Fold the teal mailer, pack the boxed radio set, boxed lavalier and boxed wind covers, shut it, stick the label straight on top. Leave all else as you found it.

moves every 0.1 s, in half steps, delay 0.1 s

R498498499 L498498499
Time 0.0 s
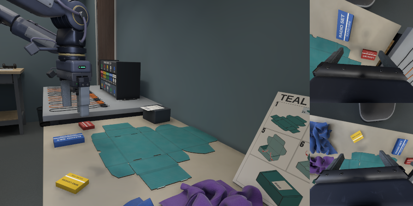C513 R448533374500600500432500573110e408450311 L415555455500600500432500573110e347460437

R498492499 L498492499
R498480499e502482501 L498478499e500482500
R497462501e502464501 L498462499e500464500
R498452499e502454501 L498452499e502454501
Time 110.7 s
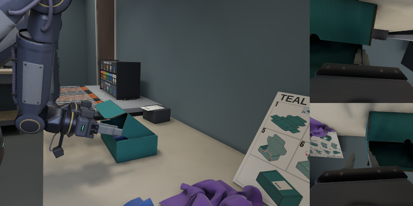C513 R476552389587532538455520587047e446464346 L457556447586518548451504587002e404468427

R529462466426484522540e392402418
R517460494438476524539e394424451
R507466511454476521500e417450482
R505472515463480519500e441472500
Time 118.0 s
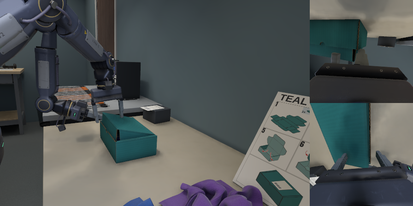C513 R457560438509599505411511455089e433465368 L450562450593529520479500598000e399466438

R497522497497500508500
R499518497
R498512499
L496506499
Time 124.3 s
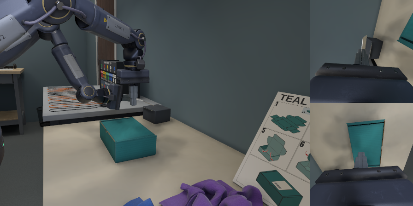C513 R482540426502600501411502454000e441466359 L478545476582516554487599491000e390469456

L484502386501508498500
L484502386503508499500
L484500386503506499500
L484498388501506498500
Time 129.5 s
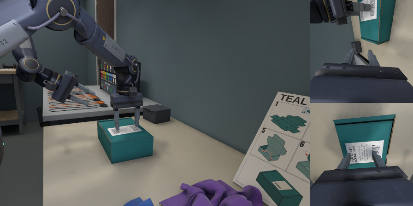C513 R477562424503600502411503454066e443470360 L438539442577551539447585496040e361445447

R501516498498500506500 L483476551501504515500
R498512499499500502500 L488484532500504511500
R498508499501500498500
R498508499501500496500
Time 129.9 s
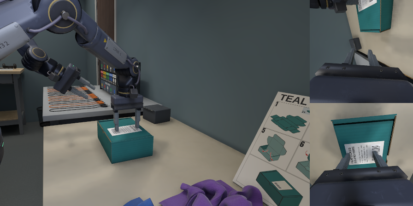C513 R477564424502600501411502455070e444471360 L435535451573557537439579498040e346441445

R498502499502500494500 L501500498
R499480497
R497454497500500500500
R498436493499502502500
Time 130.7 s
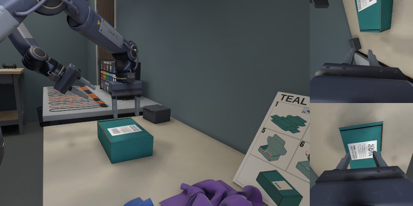C513 R476549419504600502408504462070e441463355 L435535451573558537439579498040e345441445

R497454414503534499500
R499454410503536497500
R499456410503536497500
R497454409503536499500
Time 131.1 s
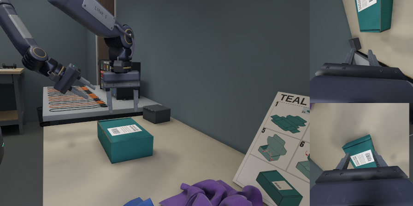C513 R476540401506600503401507486070e435452340 L435535451573558537439579498040e345441445

R497458416503534499500
R498474446503522499500
R499490478
hold
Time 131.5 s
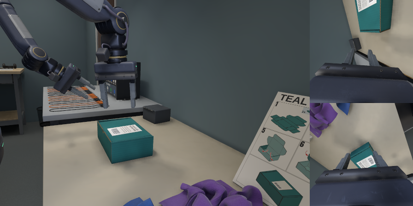C513 R476533387508600505400508506070e427445327 L435535451573557537439579498040e345441445

hold
hold
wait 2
R497498501
hold
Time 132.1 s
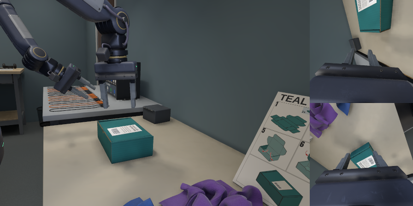C513 R476533387508600504400508505070e427445327 L435535451573558537439579498040e345441445

hold
hold
hold
hold
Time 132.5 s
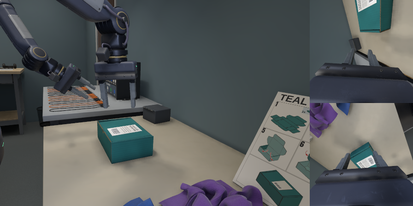C513 R476533387508600504400508505070e427445327 L435535451573557537439579498040e345441445

hold
hold
hold
hold
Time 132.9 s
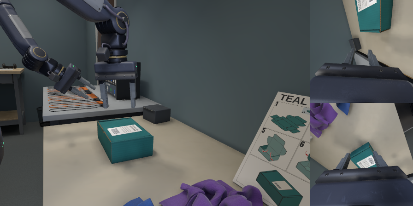C513 R476533387508600504400508505070e427445327 L435535451573557537439579498040e345441445

done
